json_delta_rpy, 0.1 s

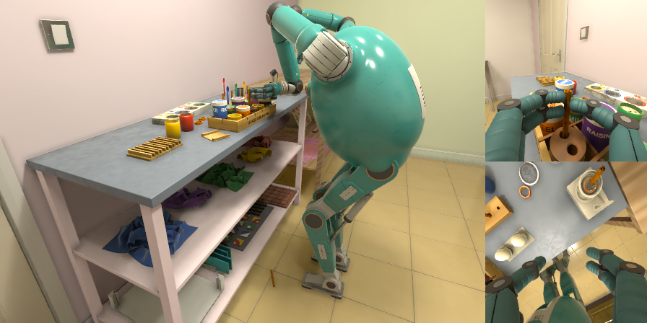R 373 -360 1043, -1 -1 -100, -55 -84 1, 61, tips 0 -40 145, 12 38 147, -12 38 147. L 385 141 959, 56 83 -2, 83 -56 0, 5, tips 0 13 130, 12 -9 131, -12 -9 131. Base. Camera -127 1150 1167, 44 -80 -41, -88 -47 -3

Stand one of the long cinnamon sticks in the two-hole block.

{"left": {"grip": 0.00, "thumb": {"thumb_x": 0.0, "thumb_y": 1.0, "thumb_z": 0.5}, "index": {"index_x": 0.0, "index_y": -1.0, "index_z": 0.5}, "middle": {"middle_x": 0.0, "middle_y": -1.0, "middle_z": 0.5}}}
